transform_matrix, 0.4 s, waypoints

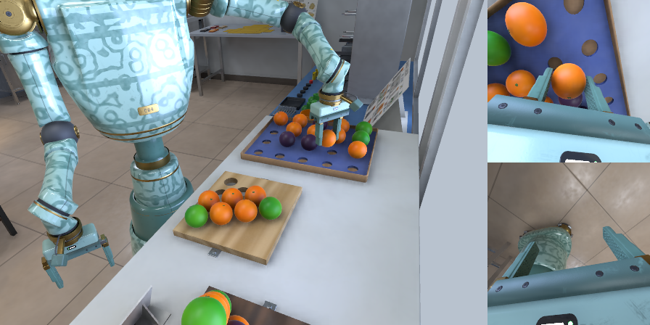R 360 -282 767, 0 0 -100, 0 -100 0, 110. L 394 466 922, 0 0 -100, -6 -100 0, 53. Base. Camera 1024 -159 1385, -75 39 -53, 49 87 -6
right matrix: 1.000 0.000 -0.001 0.360 0.000 -1.000 0.000 -0.282 -0.001 0.000 -1.000 0.767; gripper: 0.110
left matrix: 0.998 -0.055 -0.003 0.394 -0.055 -0.998 0.003 0.466 -0.003 -0.003 -1.000 0.922; gripper: 0.053
base: 0.000 0.000 0.000

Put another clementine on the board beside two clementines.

right matrix: 1.000 0.000 0.000 0.360 0.000 -1.000 0.000 -0.283 0.000 0.000 -1.000 0.767
left matrix: 0.983 -0.184 -0.003 0.399 -0.184 -0.983 0.002 0.323 -0.003 -0.001 -1.000 0.955; gripper: 0.051
